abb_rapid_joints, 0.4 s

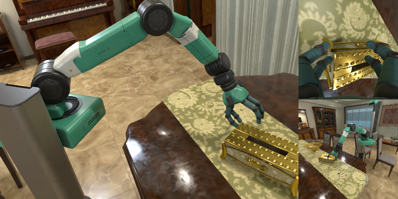R joints 52 64 79 -56 27 96, 389 -581 113, -10 -49 -86, -14 -85 50, 76, tips 18 -46 147, 18 46 147, -18 46 147, -18 -46 147. Torso joints 901. Camera -454 -649 766, 73 42 -54, 42 -90 -14
MoveAbsJ [52.3,63.9,79.0,-55.9,27.2,95.9], vmax, fine, tool0;
g_MoveTo 75.8;
Set_thumb [18.4,-46.1,146.5];
Set_index [18.4,45.7,146.6];
Set_middle [-18.4,45.7,146.6];
Set_ring [-18.4,-45.7,146.6];
Set_torso [900.6];

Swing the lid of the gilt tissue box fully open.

MoveAbsJ [52.9,64.6,77.9,-55.4,27.1,94.8], vmax, fine, tool0;
g_MoveTo 76.3;
Set_thumb [18.4,-46.3,146.5];
Set_index [18.4,45.6,146.6];
Set_middle [-18.4,45.6,146.6];
Set_ring [-18.4,-45.6,146.6];
